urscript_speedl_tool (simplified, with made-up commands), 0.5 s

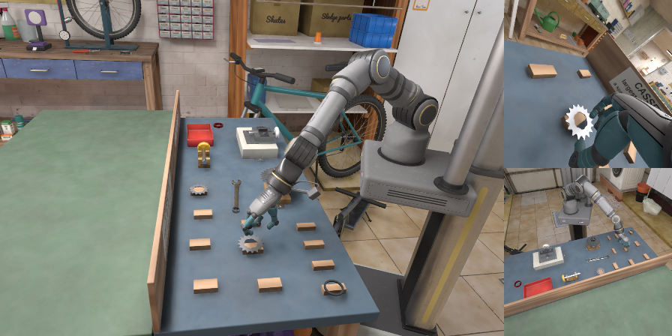R 49 538 651, 1 100 0, -87 1 -50, 26, tips 13 13 91, 14 65 92, 6 36 62. Base. Camera 1377, 3 48 87, 100 -6 0

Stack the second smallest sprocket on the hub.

speedl(in_tool([0.001, 0.001, 0.004, 0.00, 0.00, 0.00]), a=5)
rq_move(176)
set_thumb([0.001, 0.002, 0.000])
set_index([0.000, -0.003, 0.000])
set_middle([0.000, 0.000, 0.000])
set_base([0.000, 0.000, 0.000])
